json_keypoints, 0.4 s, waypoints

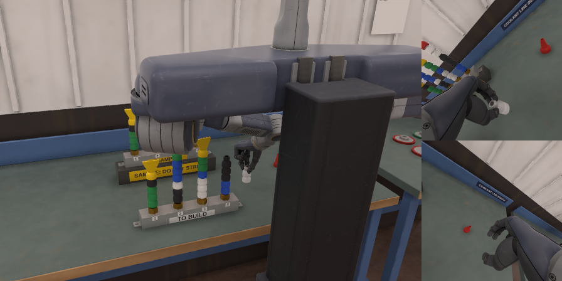R 539 -412 1051, 0 0 -100, 96 -28 0, 38, tips 15 20 124, 24 73 125, 6 73 125, -10 40 66, -22 39 59. L 509 -180 943, 8 10 -99, -99 -12 -9, 12, tips 14 -30 124, 24 -57 125, 6 -58 126, -9 -40 61, -21 -39 55. Base. Camera -546 363 1555, 86 -33 -40, -35 -94 2
{"right": {"points": [538.6, -411.5, 1171.2, 510.8, -403.8, 1051.1, 566.9, -420.3, 1051.3], "thumb": [14.9, 19.7, 123.8], "index": [24.1, 72.8, 125.1], "middle": [6.4, 73.4, 125.2], "ring": [-10.0, 40.2, 65.8], "little": [-21.7, 38.9, 59.1]}, "left": {"points": [499.8, -192.4, 1061.9, 493.1, -182.4, 941.5, 525.2, -178.4, 944.4], "thumb": [14.3, -30.1, 124.3], "index": [24.0, -57.3, 125.4], "middle": [5.6, -57.7, 125.7], "ring": [-9.5, -40.3, 60.7], "little": [-20.8, -39.3, 54.7]}, "base": [0.0, 0.0, 0.000]}

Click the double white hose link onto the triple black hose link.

{"right": {"points": [538.4, -411.1, 1171.5, 510.7, -403.5, 1051.3, 566.8, -420.0, 1051.6], "thumb": [14.8, 19.8, 123.8], "index": [24.1, 72.9, 125.1], "middle": [6.4, 73.3, 125.2], "ring": [-10.1, 40.3, 65.5], "little": [-21.2, 38.9, 58.4]}, "left": {"points": [477.2, -163.4, 1165.0, 478.0, -151.9, 1045.1, 497.9, -152.7, 1046.9], "thumb": [17.7, -51.2, 117.1], "index": [21.9, -47.4, 121.5], "middle": [5.6, -48.6, 120.6], "ring": [-10.4, -41.3, 56.8], "little": [-20.9, -40.3, 52.7]}, "base": [0.0, -0.1, 0.000]}
